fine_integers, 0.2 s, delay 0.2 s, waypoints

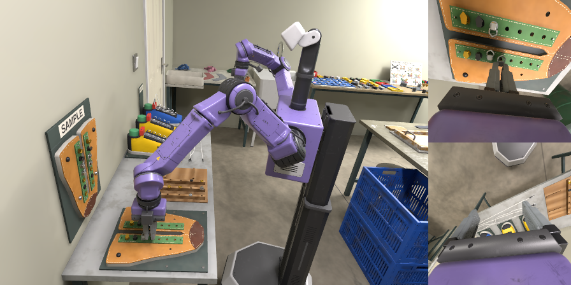R 325 -224 318, 0 0 -100, 0 100 0, 94. L 441 535 54, 0 0 -100, -96 -28 0, 9. Base. Camera 141 1113 707, 19 -87 -45, -97 -25 8
32546,-22377,31790,-8,31415,14,9400,44111,53502,5399,-25152,18793,-24,873,0,0,0

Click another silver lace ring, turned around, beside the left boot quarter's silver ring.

32613,-22301,31778,-8,31414,13,9400,44111,53502,4199,-25145,18806,-27,0,-1,-1,1
